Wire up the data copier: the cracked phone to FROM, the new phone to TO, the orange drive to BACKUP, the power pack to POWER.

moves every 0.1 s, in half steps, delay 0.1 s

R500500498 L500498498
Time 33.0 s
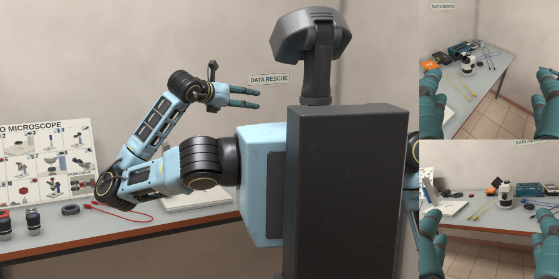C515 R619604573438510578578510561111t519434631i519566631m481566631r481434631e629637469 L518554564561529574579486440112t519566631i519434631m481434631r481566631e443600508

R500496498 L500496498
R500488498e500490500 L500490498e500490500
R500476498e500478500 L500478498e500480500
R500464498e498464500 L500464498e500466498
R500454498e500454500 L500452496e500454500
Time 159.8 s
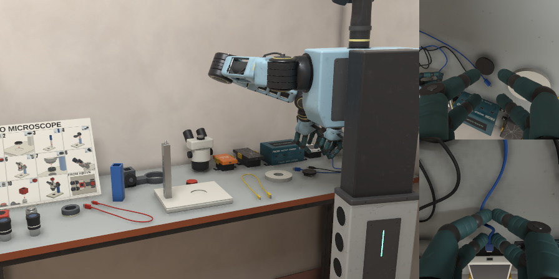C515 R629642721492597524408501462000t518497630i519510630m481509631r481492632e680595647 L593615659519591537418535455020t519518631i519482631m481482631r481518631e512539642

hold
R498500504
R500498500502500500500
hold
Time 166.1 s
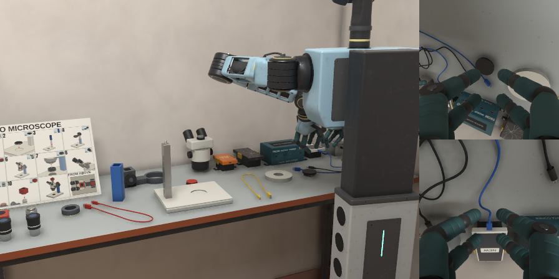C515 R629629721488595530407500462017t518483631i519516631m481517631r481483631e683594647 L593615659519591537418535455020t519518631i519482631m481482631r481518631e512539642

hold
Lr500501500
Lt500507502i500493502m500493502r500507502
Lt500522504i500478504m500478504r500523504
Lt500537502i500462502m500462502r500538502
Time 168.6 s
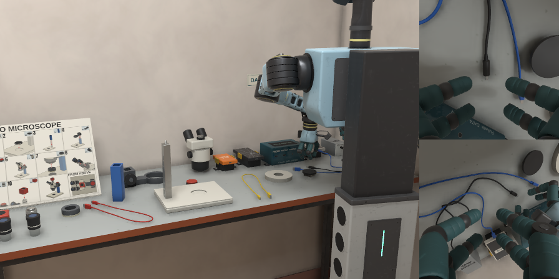C515 R641615694464591521407465492017t518483631i519517631m481517631r481483631e694602623 L603645704498600500452499413032t519523609i519475610m481476610r481525610e555560653

Lt500496498i500506497m500505497r500494497
Lt500499500i500501500m500501500r500498500
hold
Lm500499501
L498504498t500499500i500501500m500501500r500499500
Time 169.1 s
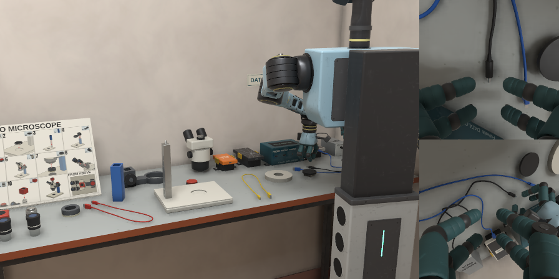C515 R641615693463591521407464493017t518483631i519517631m481517631r481483631e694602623 L603646705498600501452500412028t519522609i519478609m481478609r481522609e555561653

L498512498t500496498i500506497m500506497r500494497
L498522498t500499499i500502499m500502499r500498499
L498528500500502500500t500496498i500506497m500507497r500493497
L498530500t500499500i500501500m500501500r500499500
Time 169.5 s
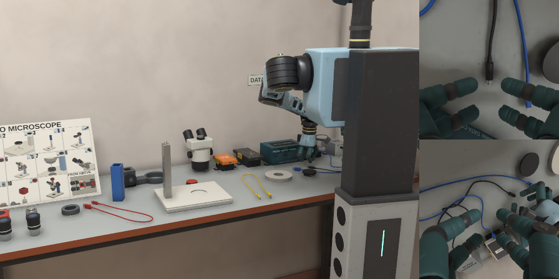C515 R641615693464591521407464493017t518483631i519517631m481517631r481483631e694602623 L603649705498600501452500412022t519519608i519481608m481482608r481518608e557563652

L498532498t500496499i500506498m500505498r500495498
L498528498t500500501i500501501m500501501r500499501
L498522496t500497499i500505498m500505498r500495498
L498514498t500501501i500497502m500497502r500503502
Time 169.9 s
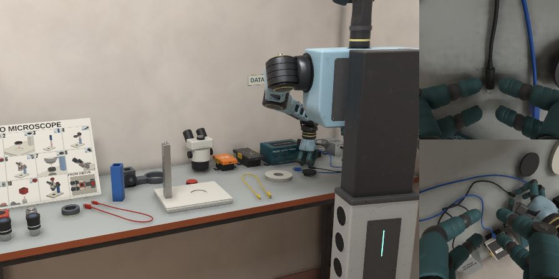C515 R641615693463591521407464493017t518483631i519517631m481517631r481483631e694602623 L603654705498600500451499413015t519517608i519485607m481485607r481515607e560566651

Lt500501501i500497502
Lt500502502
hold
hold
hold
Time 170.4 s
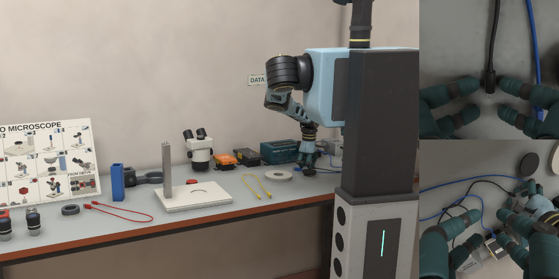C515 R641615693463591521407464493017t518483631i519517631m481517631r481483631e694602623 L603655705498600500451499413019t519518609i519482609m481482609r481518609e561566651

L498500498
hold
L498502498
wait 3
Lt500495500i500505500m500505500r500495500
hold
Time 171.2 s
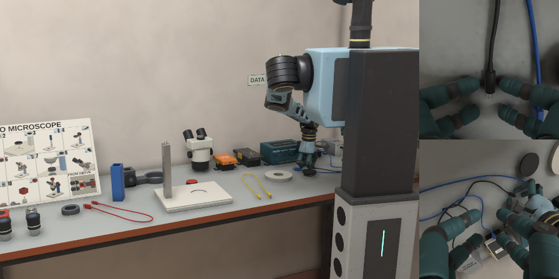C515 R641615693463591521407464493017t518483631i519517631m481517631r481483631e694602623 L603655705498600500451499413019t519518609i519483609m481482609r481518609e561566650

Lt500495500
Lt500496500i500504500m500505500r500495500
L498500496t500496501i500504501
Lt500501501i500500501m500505501r500495501
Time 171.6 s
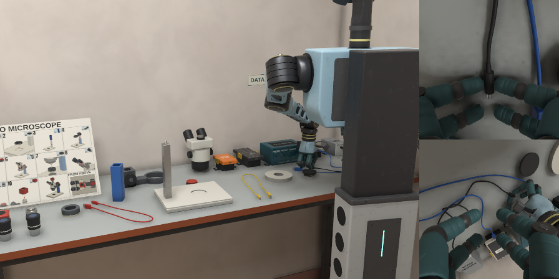C515 R641615693463591521407464493017t518483631i519517631m481517631r481483631e694602623 L603655705498600500451500413007t519511609i519488609m481489609r481511609e561566650

Lm500505500r500495500
Li500499500m500505500r500495500
Lt500499500i500501500m500501500r500499500
Lt500498499i500503499m500501498r500499498
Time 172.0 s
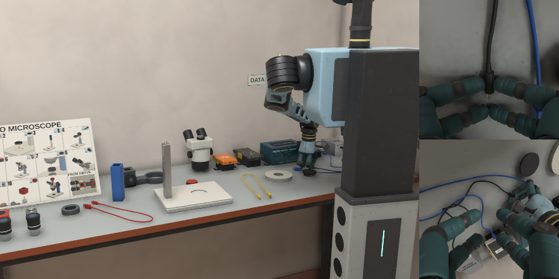C515 R641615693463591521407464493017t518483631i519517631m481517631r481483631e694602623 L603655705498600500451500413008t519512609i519488609m481493609r481507609e561566650

Lt500496498i500505497m500503496r500497496
Lt500497498
Lm500503498r500497498
Li500504498
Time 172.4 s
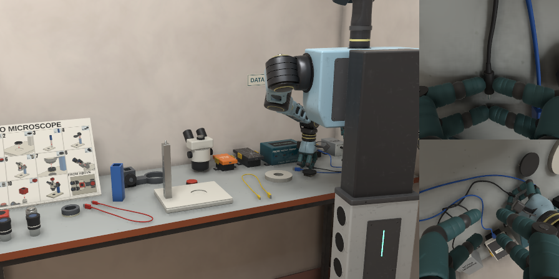C515 R641615693463591521407464493017t518483631i519517631m481517631r481483631e694602623 L602655705498600500451500413006t519511608i519489608m481494607r481506607e561567650

L498500498
hold
hold
L498502498
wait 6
L498500498
hold
hold
Rt500491500i500509500m500509500r500491500 L498492498
L498484496
L498472496500502500500
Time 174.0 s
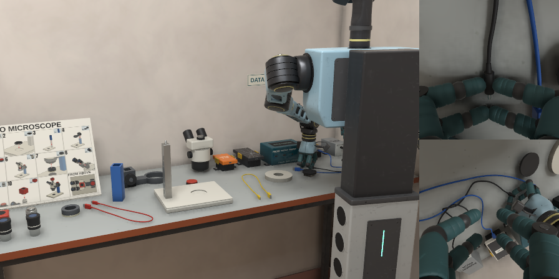C515 R641615693463591521407464493029t518477631i519522631m481523631r481478631e694602623 L603654705498600500451500413006t519511608i519489608m481494607r481506607e561566651

Rm500503500 L498464496502504498500
R493500491502500504500 L498464496508514495500
R485502487501498508500 L500466496517522491500
R476504480501498512500 L501472492521530488500
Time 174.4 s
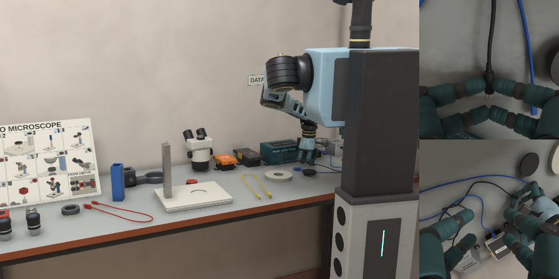C515 R641615693463590521407463493035t518474631i519525631m481525631r481475631e694602622 L603650705500600503448502415006t519511608i519489608m481494607r481506607e554563652

R470504475501498514500 L503474492523534484500
R466504473499498516500 L505476490524536482500
R466504473499498518500 L505476490522536480500
R466504473499496518500 L507476489522536480500e439486491
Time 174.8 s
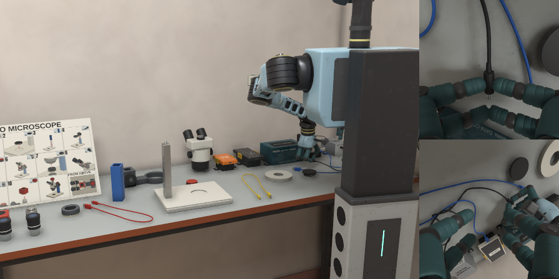C515 R635616689454586521411455492035t518474631i519525631m481525631r481474631e692603617 L604645705511598517432520429006t519511608i519489608m481494607r481506607e542560652

R466506473501496518500 L507476489520536480500e445488489
R466506473501498518500 L509476489520536478500e447490488
R466506471500498520500 L509478489518536477500
R466506473498498520500 L509478489518536475500
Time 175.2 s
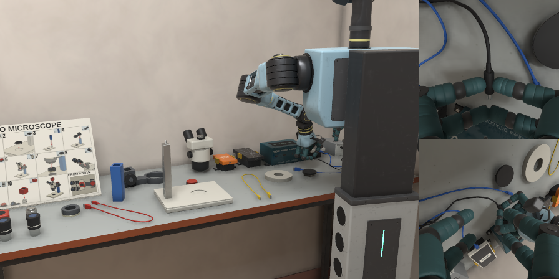C515 R629617685445581520417446491035t518474631i519525631m481525631r481474631e691604612 L606641703527593524423536447006t519511608i519489608m481494607r481506607e533559650

R466508473498498520500 L507478489516536475500
R466510479499498518500 L507480489514536475500
R463514481499498518500 L509480489512536473500
R465520489501498518500 L509480491512536473500
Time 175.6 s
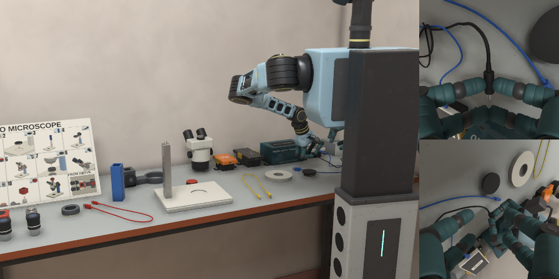C515 R624618681437576519422438490035t518474631i519525631m481525631r481474631e689605606 L607638702542587524420549465006t519511608i519489608m481494607r481506607e526560647

R466524493501498518500 L509478493510536471500
R466528499499498514500e477504488 L509480493510536471500
R466530503499498510500 L509478493508534471500
R469526506 L507482493508530477500
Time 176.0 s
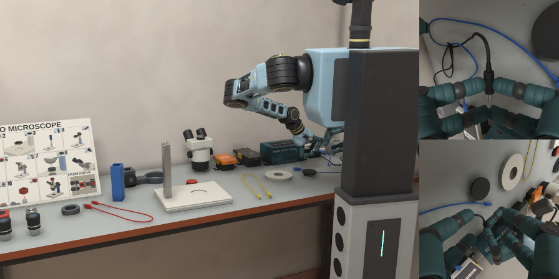C515 R618622681430570517428431490035t518474631i519525631m481525631r481474631e686605604 L609635701560578519424563484006t519511608i519489608m481494607r481506607e522564643

R478522504 L504486494506522480500
R488512501 L502492496503514488500
hold
hold
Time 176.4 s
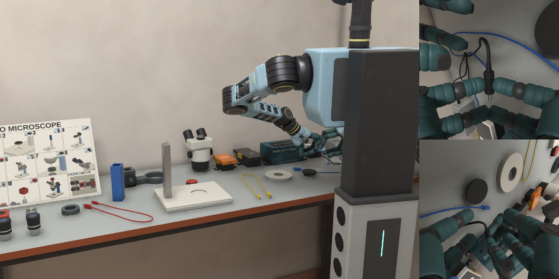C515 R615625682429569517429430490035t518474631i519525631m481525631r481474631e684606604 L610633700570571513430571495006t519511608i519489608m481494607r481506607e522568641

hold
hold
R494510504502496500500t500504500i500495500m500496500r500505500
R487520509504492500500
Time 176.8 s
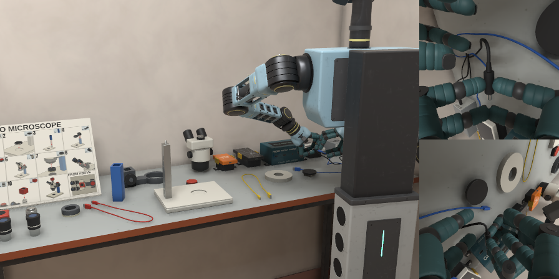C515 R615626682429569517429430489033t518475631i519525631m481525631r481475631e684606604 L610633700570570512430571495006t519511608i519489608m481494607r481506607e522568641

R481528514506488500500t500504500i500495500m500496500
R479528516508488501500t500504500i500495500m500496500r500504500
R481522514t500504500i500495500m500496500r500504500
R485516511t500504500i500495500m500496500r500504500
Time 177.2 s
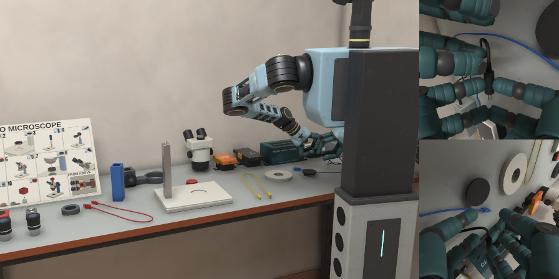C515 R611630684428568515431430482022t518480631i519518631m481520631r481481631e683606608 L610633700570570512430571495006t519511608i519489608m481494607r481506607e522568641

R490508505t500504500i500495500m500496500r500504500
R496504502t500504500i500495500m500496500r500504500
Rt500504500i500495500m500496500r500504500
Rt500504500i500495500m500496500r500504500
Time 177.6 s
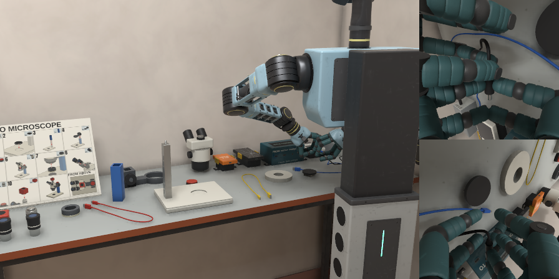C515 R610631685428568515431430482011t518485631i519513631m481515631r481485631e682606609 L610633700570570512430571495006t519511608i519489608m481494607r481506607e522568641

Rt500504500i500495500m500496500r500504500
Rt500504500i500495500m500496500r500504500
Rt500504500i500495500m500501500r500504500
Rt500504500i500496500r500504500
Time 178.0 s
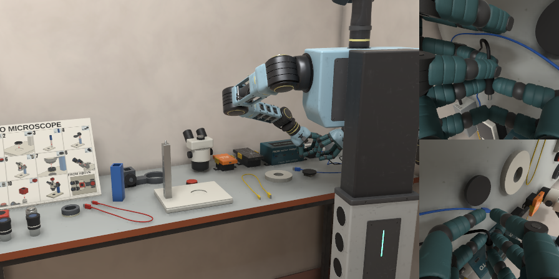C515 R610631685428568515431430482001t518490631i519507631m481512631r481490631e682606609 L610633700570570512430571495006t519511608i519489608m481494607r481506607e522568641

Rt500504500i500497500r500504500
Rt500505500r500505500
Rt500501499i500496498m500497499r500503499
Rt500502498i500494497m500495498r500504498
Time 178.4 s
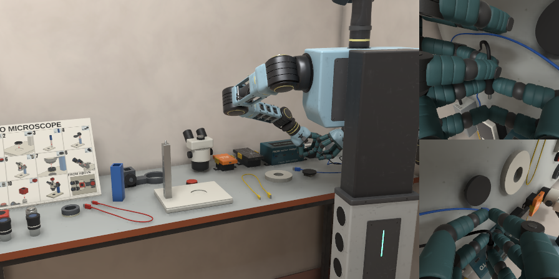C515 R610631685428568515431430482000t518492631i519506631m481513630r481493631e682606609 L610633700570570512430571495006t519511608i519489608m481494607r481506607e522568641

Rr500503498
Rt500505498i500491497m500493498r500506497
Rt500508497i500487494m500488496r500512495
Rt500510496i500485492m500486494r500514493
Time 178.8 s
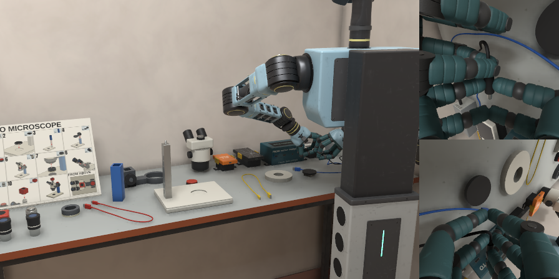C515 R610631685428568515431430482000t518493630i519504631m481510630r481493631e682606609 L610633700570570512430571495006t519511608i519489608m481494607r481506607e522568641

Lt500499500i500502499m500501499r500499499
Lt500501500i500500501m500499500r500499500
Rm500487495 Lt500502500i500498500m500498500r500502500
Lt500504500i500496500m500496500r500504500
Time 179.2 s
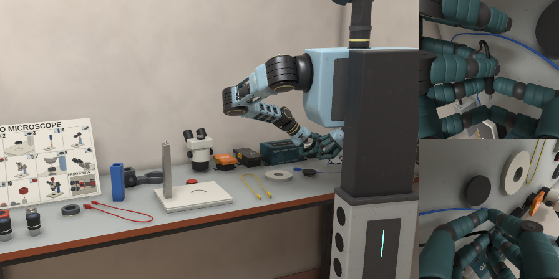C515 R610631685428568515431430482000t518493630i519504631m481510630r481494630e682606609 L610632700570570512430571495009t519513608i519488609m481492608r481507608e522568641

Lt500510500i500490499m500488500r500513500
Li500490500m500489501r500512501
Lt500505500i500494500m500491501
Li500498501
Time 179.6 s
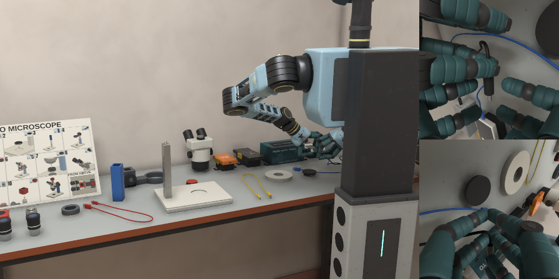C515 R610631685428568515431430482000t518493630i519504631m481510630r481493630e682606609 L610633700570570512430571495026t519521608i519479609m481482608r481518608e522568641

L496492498
L484482501r500501500
L464468499502500502500
L438454495501498508500e451460486
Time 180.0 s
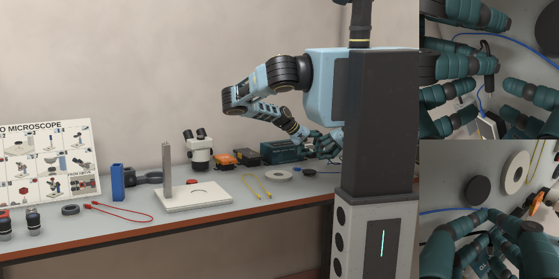C515 R610631685428568515431430482000t518493630i519504631m481510630r481493630e682606609 L608630700570571513429571495026t519521608i519479609m481480609r481520609e520567640

L419446485503496514500e436444479
L406444476504494520500e428430472
L400448468506494527500e429434462
L396450466508494529500e433436456
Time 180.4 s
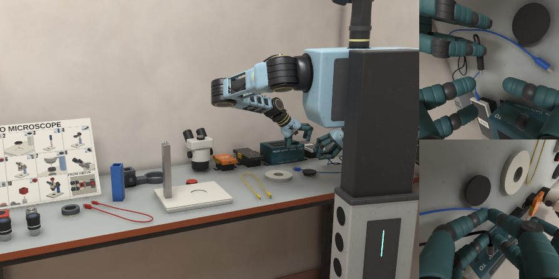C515 R610631685428568515431430482000t518493630i519504631m481510630r481493630e682606609 L592621697560578517422562494026t519521608i519479609m481480609r481520609e509557636

R498498502500498496500 L397452464508494531500
R493500511503496486500 L397454464508494531500
R484502521504494476500 L399454464508494531500
R477504530505492464500 L399454464508494531500
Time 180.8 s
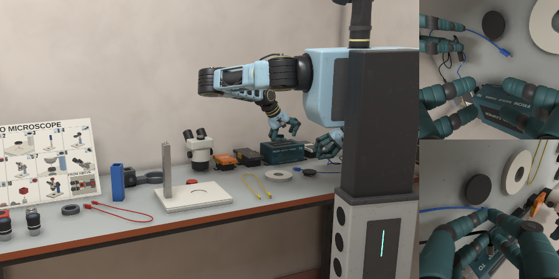C515 R609632687432572514427435480000t518493630i519504631m481510630r481493630e682606612 L576615692548585523414550494026t519521608i519479609m481480609r481520609e499548627

R473504538507490458500e463496579 L406458468506494529500
R473504542510488455500 L422464472504496524500
R473504542510488453500 L445476480503498518500
R473504542510490453500 L471486488
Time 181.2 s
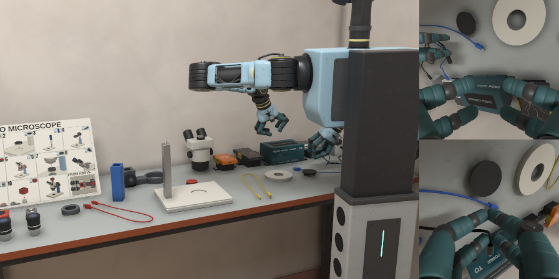C515 R604633694453587514414458472000t518493630i519504631m481510630r481493630e676605625 L562608687534590527407537493026t519521608i519479609m481480609r481520609e493543618

R473506540510490453500
R473508540510492453500
R473512538512492453500
R477522532512492453500
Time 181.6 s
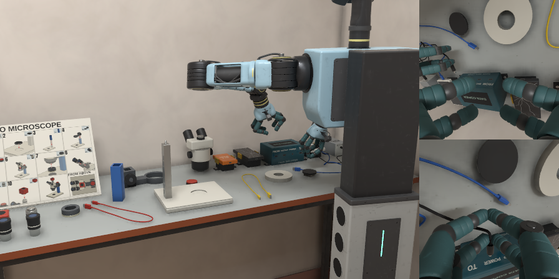C515 R601635700474595516408480466000t518493630i519504631m481510630r481493630e667601638 L561608687533591527407536493026t519521608i519479609m481480609r481520609e492543617

R482530527511492461500
R488538519508494473500
R495534514 L502498498
R500524506
